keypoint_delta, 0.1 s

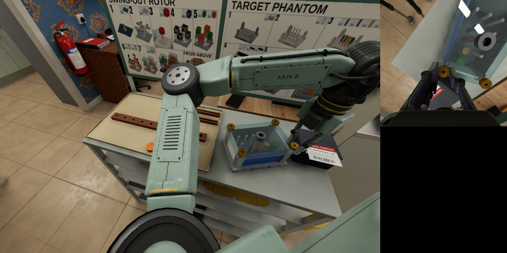R 330 367 269, 0 100 0, -44 0 90, 24. Base. Head -23 47. Camera 1348, 0 73 68, 100 0 0

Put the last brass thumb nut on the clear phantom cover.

R500502500486500505514500496 B500500500
